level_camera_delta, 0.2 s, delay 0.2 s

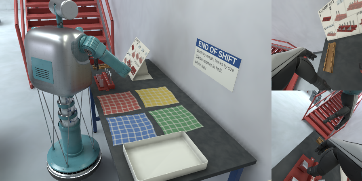R -318 726 1691, 0 100 0, -32 0 95, 57, tips 15 11 124, 21 83 125, 4 83 125. L -393 645 1845, 0 100 0, -44 0 -90, 96, tips 15 12 123, 21 -106 124, 4 -106 125. Base. Camera 834, 1 49 87, 100 -2 0

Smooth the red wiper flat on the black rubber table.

R501471500500516500494t501504500i500497500m500497500 L493501491500500500493t500492501i500508501m500510500 B500500500
